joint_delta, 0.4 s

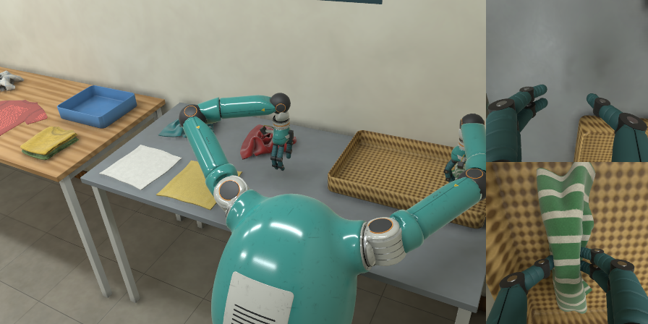R joints 118 64 -78 54 98 -93 -73, 665 -345 51, 1 1 -100, 0 100 1, 29, tips 0 -23 145, 12 23 146, -12 23 146. L joints 152 87 -100 118 -63 89 60, 434 230 139, 0 -1 -100, 100 1 0, 59, tips 0 39 146, 12 -38 147, -12 -37 147. Torso joints 333. Base. Camera -869 -465 1153, 69 46 -56, 50 -86 -10

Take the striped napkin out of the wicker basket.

R517495506492498479502485t500505499i500497499m500496499 L500500500500500500500501t500500500i500500500m500500500 B500500500
